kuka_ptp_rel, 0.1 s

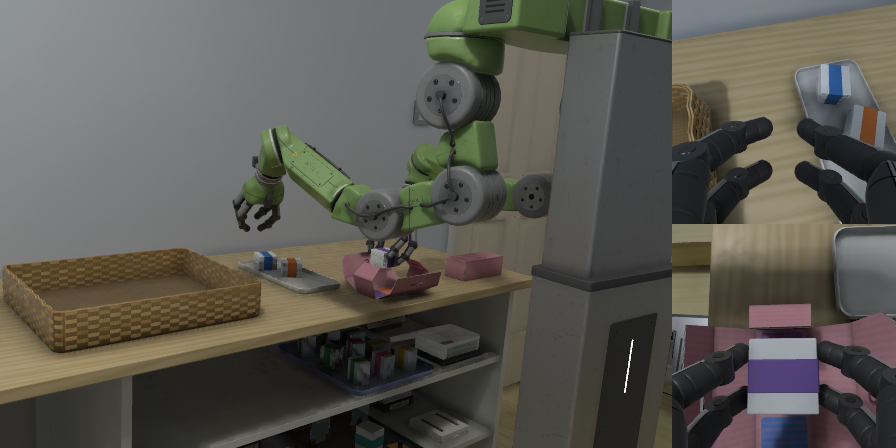R joints -14 -26 89 41 69 -122 57, 460 14 897, -3 46 -89, 100 8 0, 46, tips 18 -31 146, 18 31 146, -18 31 146, -18 -31 146. L joints 17 -13 71 58 46 -96 95, 638 288 961, 63 -11 -76, -18 -98 0, 17, tips 18 17 147, 18 -16 147, -18 -16 147, -18 17 146. Torso joints 687. Base. Camera -723 1012 1242, 80 -57 -18, -57 -82 6

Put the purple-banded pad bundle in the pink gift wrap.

R: PTP_REL {A1 0.02, A2 0.37, A3 -1.04, A4 -0.10, A5 -0.45, A6 0.75, A7 -0.98}
R: GRIP(30.6)
L: PTP_REL {A1 0.00, A2 0.08, A3 0.09, A4 -0.07, A5 0.05, A6 -0.14, A7 0.10}
SET_torso({t1 -1.1})
